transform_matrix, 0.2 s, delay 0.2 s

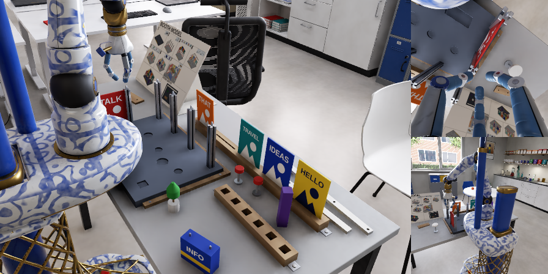R 281 266 216, 1 -1 -100, -1 100 -1, 27, tips 0 -22 146, 19 11 147, -18 11 146. Base. Camera -124 -892 735, 46 71 -54, 84 -54 2
matrix: -1.000 -0.008 0.006 0.281 -0.008 1.000 -0.009 0.266 -0.006 -0.009 -1.000 0.216; gripper: 0.027; thumb: 0.000 -0.022 0.146; index: 0.019 0.011 0.147; middle: -0.018 0.011 0.146
base: 0.000 0.000 0.000

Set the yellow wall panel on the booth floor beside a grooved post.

matrix: -1.000 -0.008 0.006 0.281 -0.008 1.000 -0.008 0.265 -0.006 -0.009 -1.000 0.217; gripper: 0.028
base: 0.045 0.011 0.000
